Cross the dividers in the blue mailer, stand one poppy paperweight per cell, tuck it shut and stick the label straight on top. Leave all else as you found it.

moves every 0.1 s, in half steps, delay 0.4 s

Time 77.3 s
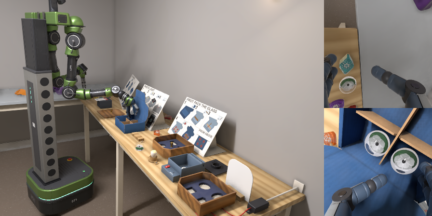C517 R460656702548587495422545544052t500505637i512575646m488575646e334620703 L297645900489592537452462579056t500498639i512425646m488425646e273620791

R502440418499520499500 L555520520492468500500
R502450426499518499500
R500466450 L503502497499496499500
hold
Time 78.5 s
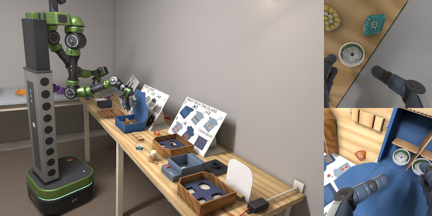C517 R459636683547587488430546554050t500508636i512575646m488575646e338620705 L324657910474596514416471546056t500498639i512425646m488425646e301603825

hold
hold
Lt500507504i500493497m500494497
Lt500507505i500491496m500492496
hold
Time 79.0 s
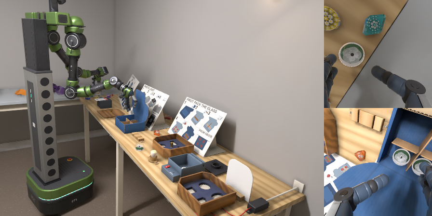C517 R459636683547587488430546554050t500508636i512575646m488575646e338620705 L324657910474596514416471546056t500498639i512425646m488425646e301603825

hold
hold
Lm500499500
hold
hold
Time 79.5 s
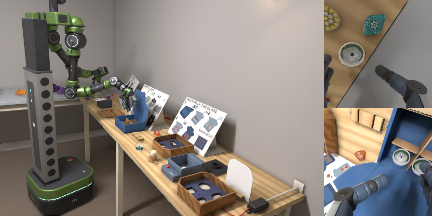C517 R459636683547587488430546554050t500508636i512575646m488575646e338620705 L324657910474596514416471546069t500504643i512418643m488419643e301603825

hold
L500520500
L500544500
L500560500
L499560499500502500500
L499552499
L499542499
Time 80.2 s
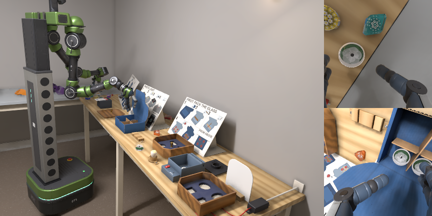C517 R459636683547587488430546554050t500508636i512575646m488575646e338620705 L324659910474596514416471546071t500505644i512417642m488417642e301602825

L499526499
hold
hold
hold
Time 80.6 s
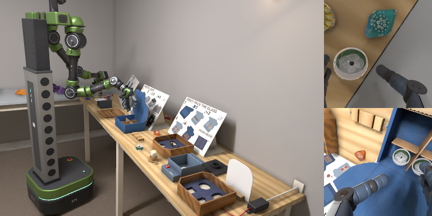C517 R459636683547587488430546554050t500508636i512575646m488575646e338620705 L324670911474596514417471547071t500505644i512417642m488417642e303601827

Lt500491495i500506503m500506503
Lt500481489i500507503m500507503
Lt500482488i500516506m500516506
Lt500488491i500516506m500516506
Lt500490490i500516505m500516505
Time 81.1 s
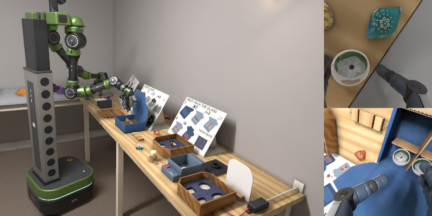C517 R459636683547587488430546554050t500508636i512575646m488575646e338620705 L324672911474596514417471547069t500503643i512417643m488418643e303600828

Lt500487487i500516505m500516505
Lt500486487i500516505m500516505
hold
Lt500488490i500517505
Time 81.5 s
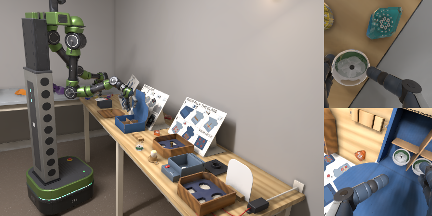C517 R459636683547587488430546554050t500508636i512575646m488575646e338620705 L325672910475596514417471547049t500491635i512425646m488425646e303600828

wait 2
L499474499
L499446499
L506412492500504500500
L516394476501510501500
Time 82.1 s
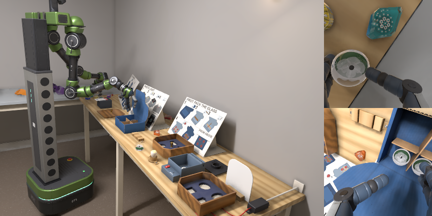C517 R459636683547587488430546554050t500508636i512575646m488575646e338620705 L324672911475596514417471547048t500490633i512425646m488425646e303600828

L535402450501520504500
L554422426501530504500
L567450408503536506500
L573468400504540507500
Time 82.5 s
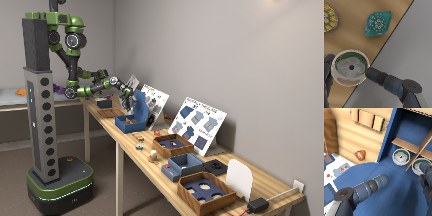C517 R459636683547587487430546554050t500508636i512575646m488575646e338620705 L325662910475596515417471548048t500490633i512425646m488424646e302602826

L576480397504540507500
L576484397504540507500
L576486397504542507500
L576488397504542507500
